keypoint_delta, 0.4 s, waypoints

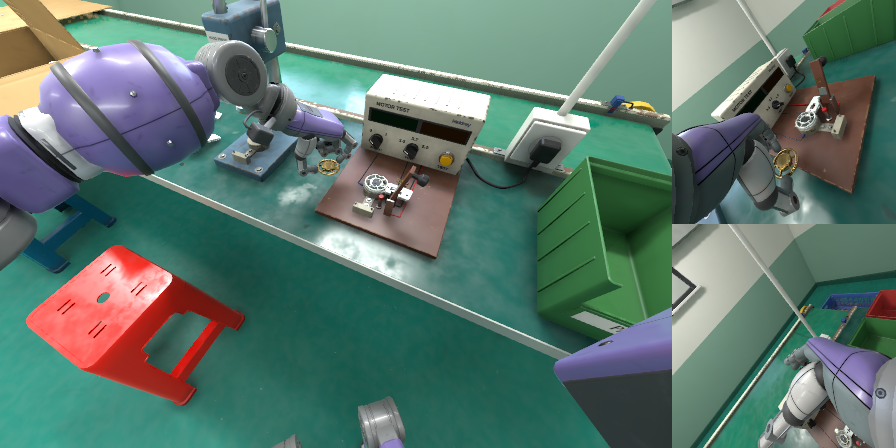R 134 -57 337, -37 40 84, 91 35 23, 96, tips 15 -12 123, 21 106 124, 4 106 125, -13 107 122. L -17 320 374, 6 100 6, -90 8 -43, 23, tips 16 -20 106, 16 -74 107, 6 -44 68, -10 -42 60. Camera 370, 0 80 60, 100 0 0

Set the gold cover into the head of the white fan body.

R500500500 L552494498511501507509499484t500498500i500502499m500500499r500500500
